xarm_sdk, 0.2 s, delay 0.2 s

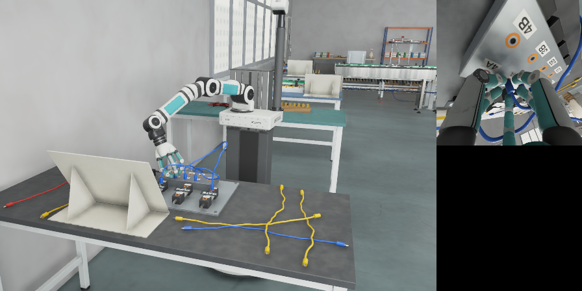R 786 -45 887, 5 48 -87, 9 87 49, 28, tips 0 -21 144, 21 -7 145, 14 17 145, -14 18 145, -21 -7 145. Base. Camera 2144 795 1499, -87 -40 -29, -42 91 1
arm.set_servo_cartesian([786.5, -45.4, 887.4, 150.9, -0.1, 174.0])
arm.set_gripper_position(150)
arm.move_thumb(0.0, -21.2, 144.3)
arm.move_index(20.7, -6.9, 145.3)
arm.move_middle(13.7, 16.7, 144.6)
arm.move_ring(-13.9, 18.4, 145.2)
arm.move_little(-20.9, -7.0, 145.1)
base.move(0.0, 0.0, 0.0)

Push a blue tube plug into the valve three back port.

arm.set_servo_cartesian([786.3, -45.6, 889.7, 150.8, -0.2, 174.0])
arm.set_gripper_position(304)
arm.move_thumb(0.0, -36.2, 147.7)
arm.move_index(29.3, -9.9, 146.9)
arm.move_middle(21.4, 31.6, 146.9)
arm.move_ring(-19.7, 28.2, 146.8)
arm.move_little(-30.3, -10.2, 146.6)
base.move(0.2, 0.1, 0.0)
